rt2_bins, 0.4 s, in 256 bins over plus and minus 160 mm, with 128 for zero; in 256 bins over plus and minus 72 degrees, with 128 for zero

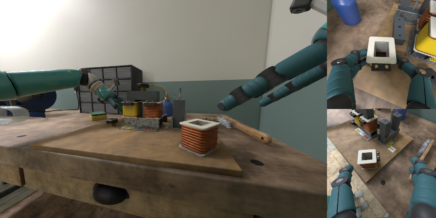R 422 -30 113, 45 65 -61, 84 -53 5, 126, tips 0 -75 146, 12 74 147, -12 74 147. L 587 379 50, 37 -68 -64, -88 -48 0, 57, tips 0 37 145, 12 -37 147, -12 -37 147. Base. Camera 184 35 118, 92 38 -12, 38 -92 0

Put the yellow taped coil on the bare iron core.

0 128 128 128 128 128 128 0 128 128 128 128 128 128 128 128 128 128 128 130 128 128 128 181 128 100 117 128 150 121 128 150 122 128 128 128
